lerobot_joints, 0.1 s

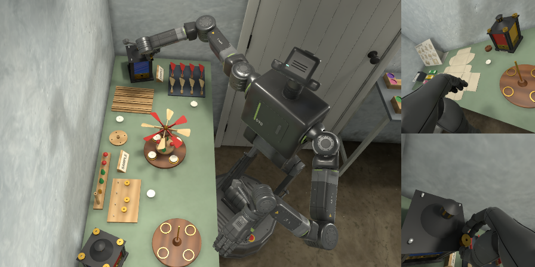R joints 87 109 -103 82 55 -96 121, 73 -779 178, -10 -7 -99, -82 -56 12, 24, tips 14 27 124, 24 67 125, 5 66 125, -10 40 59, -22 39 54. L joints 56 40 -37 116 44 -102 46, 483 203 287, 0 0 -100, -100 0 0, 96, tips 15 12 123, 21 -106 124, 4 -106 125, -13 -107 122, -28 -104 102. Torso joints 362. Base. Camera 939 374 1521, -45 -37 -81, -74 67 10
{"right_j1.pos": 86.7, "right_j2.pos": 109.1, "right_j3.pos": -103.4, "right_j4.pos": 81.7, "right_j5.pos": 55.4, "right_j6.pos": -95.8, "right_j7.pos": 121.4, "right_grip.pos": 25, "right_thumb_x.pos": 13.5, "right_thumb_y.pos": 27.2, "right_thumb_z.pos": 123.9, "right_index_x.pos": 23.6, "right_index_y.pos": 66.6, "right_index_z.pos": 125.4, "right_middle_x.pos": 5.1, "right_middle_y.pos": 66.1, "right_middle_z.pos": 125.1, "right_ring_x.pos": -9.6, "right_ring_y.pos": 39.8, "right_ring_z.pos": 58.9, "right_little_x.pos": -21.6, "right_little_y.pos": 39.4, "right_little_z.pos": 53.5, "left_j1.pos": 55.8, "left_j2.pos": 39.8, "left_j3.pos": -37.3, "left_j4.pos": 115.6, "left_j5.pos": 43.8, "left_j6.pos": -102.2, "left_j7.pos": 45.5, "left_grip.pos": 100, "left_thumb_x.pos": 15.1, "left_thumb_y.pos": 12.0, "left_thumb_z.pos": 123.1, "left_index_x.pos": 21.1, "left_index_y.pos": -105.7, "left_index_z.pos": 124.2, "left_middle_x.pos": 4.0, "left_middle_y.pos": -106.2, "left_middle_z.pos": 125.3, "left_ring_x.pos": -12.5, "left_ring_y.pos": -106.9, "left_ring_z.pos": 121.5, "left_little_x.pos": -28.1, "left_little_y.pos": -104.4, "left_little_z.pos": 102.2, "t1.pos": 362.3, "forward.pos": 0.0, "left.pos": 0.0, "turn_left.pos": 0.0}

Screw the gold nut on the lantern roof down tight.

{"right_j1.pos": 85.1, "right_j2.pos": 119.2, "right_j3.pos": -103.5, "right_j4.pos": 94.5, "right_j5.pos": 46.4, "right_j6.pos": -79.1, "right_j7.pos": 105.2, "right_grip.pos": 26, "right_thumb_x.pos": 13.3, "right_thumb_y.pos": 26.8, "right_thumb_z.pos": 123.8, "right_index_x.pos": 23.6, "right_index_y.pos": 66.8, "right_index_z.pos": 125.4, "right_middle_x.pos": 5.1, "right_middle_y.pos": 66.3, "right_middle_z.pos": 125.1, "right_ring_x.pos": -9.7, "right_ring_y.pos": 39.8, "right_ring_z.pos": 59.9, "right_little_x.pos": -21.0, "right_little_y.pos": 39.4, "right_little_z.pos": 54.6, "left_j1.pos": 55.5, "left_j2.pos": 39.8, "left_j3.pos": -37.4, "left_j4.pos": 115.7, "left_j5.pos": 43.5, "left_j6.pos": -102.0, "left_j7.pos": 45.6, "left_grip.pos": 100, "left_thumb_x.pos": 15.1, "left_thumb_y.pos": 12.0, "left_thumb_z.pos": 123.1, "left_index_x.pos": 21.1, "left_index_y.pos": -105.7, "left_index_z.pos": 124.2, "left_middle_x.pos": 4.0, "left_middle_y.pos": -106.2, "left_middle_z.pos": 125.3, "left_ring_x.pos": -12.5, "left_ring_y.pos": -106.9, "left_ring_z.pos": 121.5, "left_little_x.pos": -28.1, "left_little_y.pos": -104.4, "left_little_z.pos": 102.2, "t1.pos": 364.6, "forward.pos": 0.1, "left.pos": 0.2, "turn_left.pos": 0.0}
